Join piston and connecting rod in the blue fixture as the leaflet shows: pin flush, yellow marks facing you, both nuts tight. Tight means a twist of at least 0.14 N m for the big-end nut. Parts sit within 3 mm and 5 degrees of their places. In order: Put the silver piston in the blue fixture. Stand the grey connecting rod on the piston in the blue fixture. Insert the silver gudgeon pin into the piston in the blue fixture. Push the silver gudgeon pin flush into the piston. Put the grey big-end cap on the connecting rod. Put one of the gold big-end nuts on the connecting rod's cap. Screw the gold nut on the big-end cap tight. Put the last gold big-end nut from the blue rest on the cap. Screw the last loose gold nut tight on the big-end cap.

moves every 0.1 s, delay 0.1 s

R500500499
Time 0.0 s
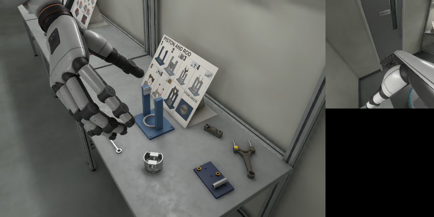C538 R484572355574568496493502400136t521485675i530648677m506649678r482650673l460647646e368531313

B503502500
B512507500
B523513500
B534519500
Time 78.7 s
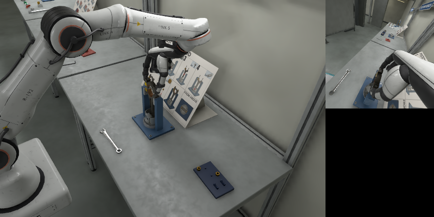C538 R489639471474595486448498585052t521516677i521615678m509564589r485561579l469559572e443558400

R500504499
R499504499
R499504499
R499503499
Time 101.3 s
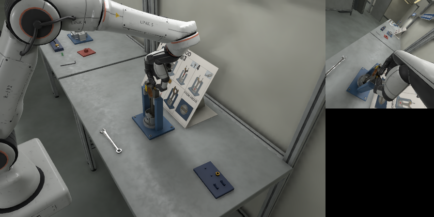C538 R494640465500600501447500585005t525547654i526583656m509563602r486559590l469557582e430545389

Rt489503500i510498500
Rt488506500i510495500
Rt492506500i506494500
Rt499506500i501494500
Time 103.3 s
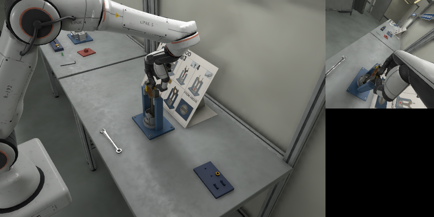C538 R494640465500600501447500585005t524547654i527583657m509563602r486559590l469557582e430545389

Rt488505500i511496500
Rt490506500i508495500
Rt496506500i503494499
Rt502506499i498494498
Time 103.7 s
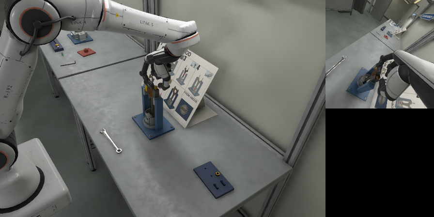C538 R494640465500600501447500585000t512554654i538577656m509563602r486559590l469557582e430545389

Rt505507499i495493498
Rt506504499
Ri497496499
Rt506503499i497497498
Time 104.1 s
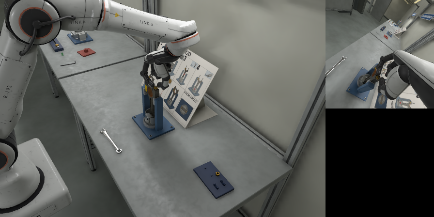C538 R494640465500600501447500585000t514555655i535576657m509563602r486559590l469557582e430545389

Rt506503498i496497497
Rt507503498i495497497
Rt507503497i495497497
Rt507503497i496496497
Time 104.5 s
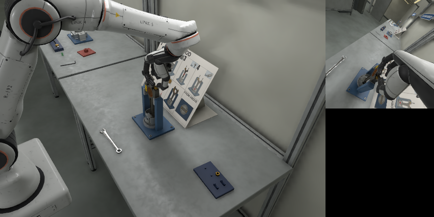C538 R494640465500600501447500585000t519552655i530578657m509563602r486559590l469557582e430545389

Rt507504498i497496498
Rt506505498
Rt503500499i498501500
Rt502497499i499504500
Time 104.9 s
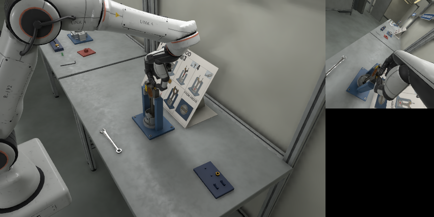C538 R494640465500600501447500585000t525551655i526579657m509563602r486559590l469557582e430545389

Rt501496499i499505500
Rt498496500i502504500
Rt493499500i507501500
Rt488503500i510497500
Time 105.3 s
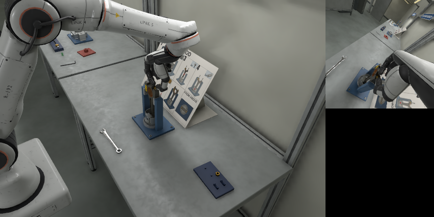C538 R494640465500600501447500585005t522547654i529583657m509563602r486559590l469557582e430545389

Rt488506500i510494500
Rt493506500i505494500
Rt500506500i500494499
Rt505507499i496494498
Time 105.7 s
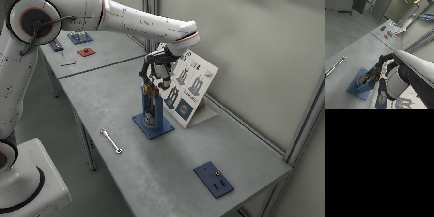C538 R494640465500600501447500585000t512555654i537575656m509563602r486559590l469557582e430545389

Rt506506499i496494498
Rt505503499i497497499
Ri496497498
Rt506502498
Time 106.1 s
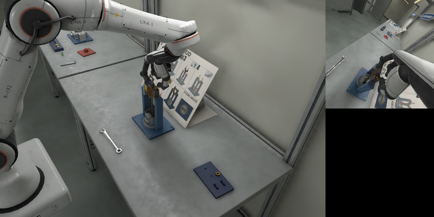C538 R494640465500600501447500585000t514555655i535576657m509563602r486559590l469557582e430545389

Rt507502498i496497497
Rt507503497i495497497
Rt507503497i495497497
Rt507504498i496497498
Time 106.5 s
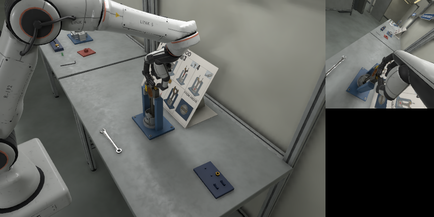C538 R494640465500600501447500585000t521551655i528578657m509563602r486559590l469557582e430545389

Rt507505498
Ri499496498
Rt502498499i499502500
Rt501496499i499505500
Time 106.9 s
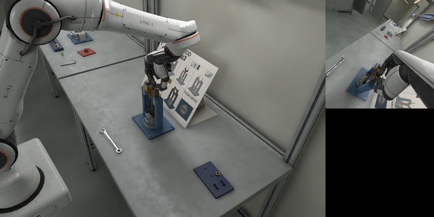C538 R494640465500600501447500585000t525551655i526579657m509563602r486559590l469557582e430545389

Rt500496499i500505500
Rt495498500i504503500
Rt490502500i509498500
Rt488505500i511495500
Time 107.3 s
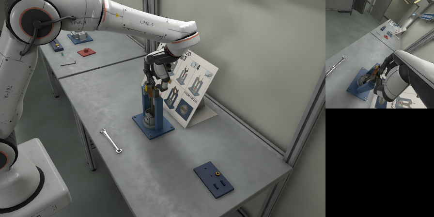C538 R494640465500600501447500585004t520548654i531583657m509563602r486559590l469557582e430545389

Rt491506500i507494500
Rt497506500i502495499
Rt503506499i497494498
Rt505506499i495494498
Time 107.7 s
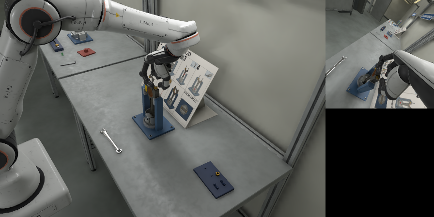C538 R494640465500600501447500585000t513556654i536575656m509563602r486559590l469557582e430545389

Rt505503499
Rt505503499
Rt506503499i497496498
Rt506503498i496497498
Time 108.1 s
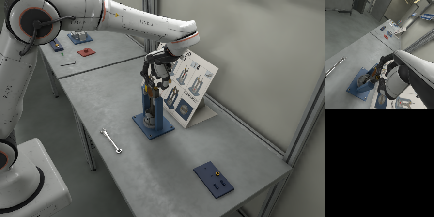C538 R494640465500600501447500585000t515554655i535576657m509563602r486559590l469557582e430545389

Rt507503498i495497498
Rt507503497i495497497
Rt507504497i496497497
Rt507504497i497496497
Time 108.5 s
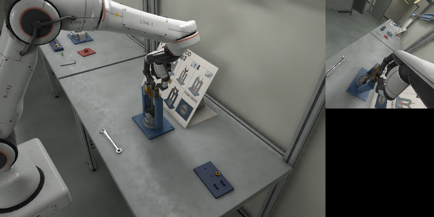C538 R494640465500600501447500585000t521551655i528578657m509563602r486559590l469557582e430545389

hold
Rt503499499i499501500
Rt502497499i500504500
Rt501496500i499505500
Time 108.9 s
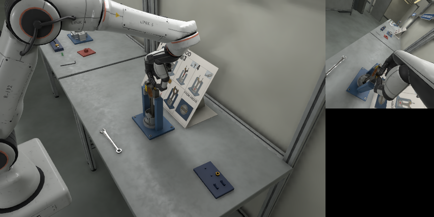C538 R494640465500600501447500585000t525550654i526580656m509563602r486559590l469557582e430545389

Rt497497500i502504500
Rt491500500i507500500
Rt488504500i511496500
Rt489506500i510494500
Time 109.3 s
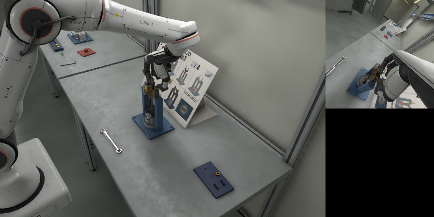C538 R494640465500600501447500585002t517549654i533582657m509563602r486559590l469557582e430545389

Rt495506500i504494500
Rt501506499i499494499
Rt505506499i496494498
Rt506504499i496495498
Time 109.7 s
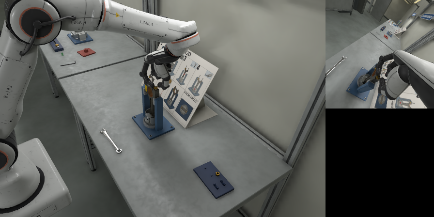C538 R494640465500600501447500585000t513556654i537574656m509563602r486559590l469557582e430545389

Ri496497499
Rt505503499
Rt506503498i496497497
Rt507503498i496497497
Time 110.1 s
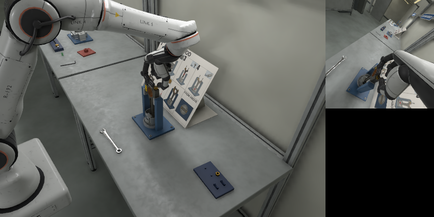C538 R494640465500600501447500585000t516553655i533577658m509563602r486559590l469557582e430545389

Rt507503498i495497497
R499500499t507503497i495497497
Rt507504497
Rt506505497i498496498
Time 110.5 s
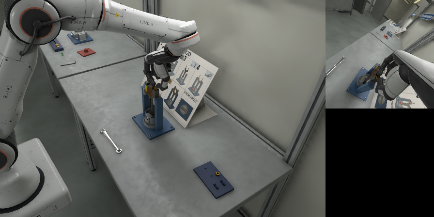C538 R494640465500600501447500585000t522551655i527578657m509563602r486559590l469557582e430545389

Rt504500499i499501500
Rt502498499i499503500
Rt501496500i499505500
Rt499496500i501504500
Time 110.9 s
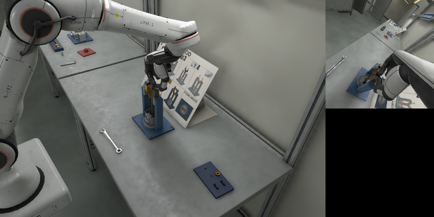C538 R494640465500600501447500585002t525549654i526581656m509563602r486559590l469557582e430545389

Rt494498500i505502500
Rt489502500i510498500
Rt488506500i511495500
Rt493506500i507494500
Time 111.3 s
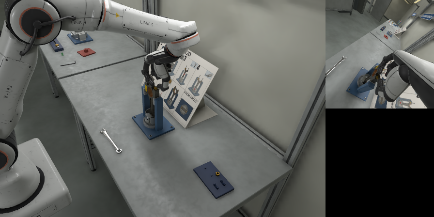C538 R494640465500600501447500585000t513551654i538579657m509563602r486559590l469557582e430545389

Rt499506499i501494499
Rt503506499i496494498
Rt505506499i495494498
Rt505503500
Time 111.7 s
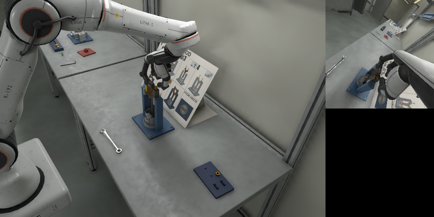C538 R494640465500600501447500585000t513555654i536575657m509563602r486559590l469557582e430545389

R500500499i497497498
Rt506503499i496497498
Rt507502498i496497498
Rt507502498i495497498
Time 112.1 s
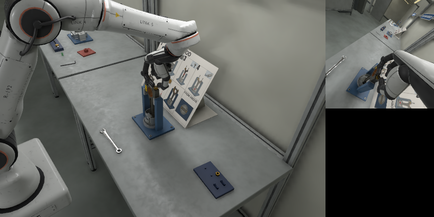C538 R494640465500600501447500585000t517553655i533577657m509563602r486559590l469557582e431545389

Rt507503497i495497497
Rt507504497i496497497
Ri497496498
Rt505505497
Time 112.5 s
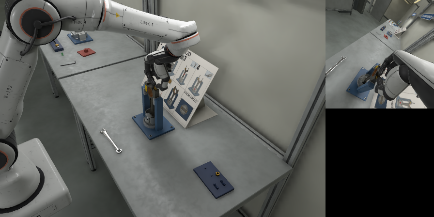C538 R494640465500600501447500585000t523551655i526579657m509563602r486559590l469557582e431545389

Rt502499499i499501500
Rt502496500i500505500
Rt500495500
Rt496497500i503503500
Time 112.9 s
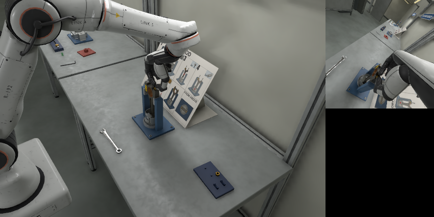C538 R494640465500600501447500585004t525547654i526583657m509563602r486559590l469557582e431545389

Rt491501500i508499500
Rt488505500i511496500
Rt490506500i509495500
Rt496506499i503494499
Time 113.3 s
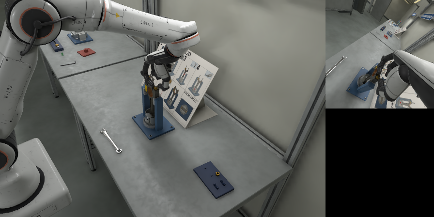C538 R494640465500600501447500585000t513551654i538579657m509563602r486559590l469557582e431545389

Rt502506499i498494499
Rt505506499i495493498
Rt505504500
Rt505503499i497496498
